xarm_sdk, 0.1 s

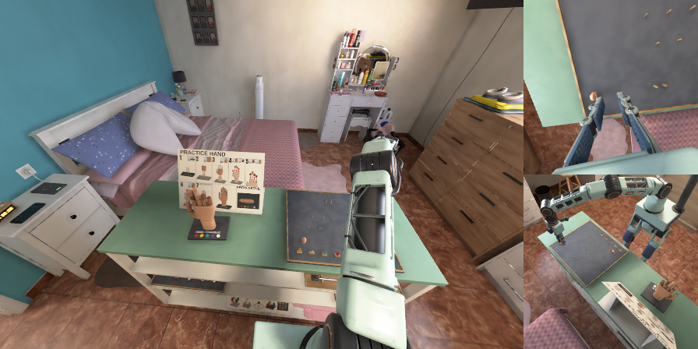R 649 -287 906, 0 0 -100, -11 99 0, 30. Base. Camera 4 144 1543, 76 6 -65, 8 -100 0
arm.set_servo_cartesian([648.7, -287.0, 905.7, 180.0, 0.1, -173.7])
arm.set_gripper_position(184)
base.move(0.0, 0.0, 0.0)

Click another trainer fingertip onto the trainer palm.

arm.set_servo_cartesian([648.9, -288.4, 905.1, 179.9, 0.0, -173.7])
base.move(2.5, -20.5, 0.0)
